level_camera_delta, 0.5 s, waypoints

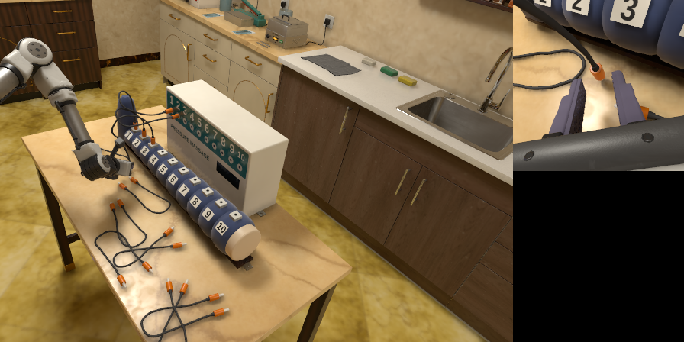R -363 823 1066, 12 54 83, 99 3 -16, 30. Base. Camera 1687, 8 59 80, 99 -13 0

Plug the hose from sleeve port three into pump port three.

R503531536498503495500 B500500500
